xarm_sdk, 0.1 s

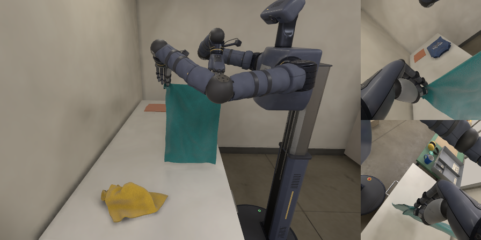R 334 19 1283, 0 -23 -97, -1 97 -23, 0, tips 16 33 124, 22 48 125, 3 47 125, -13 47 122, -28 49 109. L 581 9 1284, 0 -23 -97, -1 97 -23, 0, tips 16 -36 124, 22 -51 126, 3 -48 126, -13 -47 122, -27 -49 109. Base. Camera 479 995 1487, 4 -93 -38, -100 -4 0
right.set_servo_cartesian([333.7, 18.7, 1283.1, -166.6, 0.0, -179.6])
right.set_gripper_position(0)
right.move_thumb(15.7, 33.5, 124.3)
right.move_index(21.6, 48.1, 125.0)
right.move_middle(3.4, 47.2, 125.2)
right.move_ring(-12.7, 47.2, 121.7)
right.move_little(-27.6, 48.6, 109.3)
left.set_servo_cartesian([580.5, 9.5, 1283.7, -166.4, 0.1, -179.6])
left.set_gripper_position(0)
left.move_thumb(15.9, -36.5, 124.5)
left.move_index(22.4, -51.2, 126.0)
left.move_middle(3.5, -48.2, 125.8)
left.move_ring(-12.5, -47.3, 121.9)
left.move_little(-27.2, -49.1, 109.3)
base.move(0.0, 0.0, 0.0)

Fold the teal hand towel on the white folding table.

right.set_servo_cartesian([334.1, 7.3, 1270.1, -165.6, -0.3, -179.6])
right.move_thumb(21.4, 78.3, 99.1)
right.move_index(17.1, 22.8, 111.5)
right.move_middle(5.7, 34.0, 117.4)
right.move_ring(-12.7, 47.1, 121.7)
left.set_servo_cartesian([580.8, -1.0, 1270.6, -165.4, 0.3, -179.6])
left.move_thumb(21.7, -81.5, 98.3)
left.move_index(17.1, -23.0, 110.6)
left.move_middle(5.6, -34.1, 117.8)
left.move_ring(-12.5, -47.8, 121.8)
left.move_little(-27.1, -49.0, 109.3)
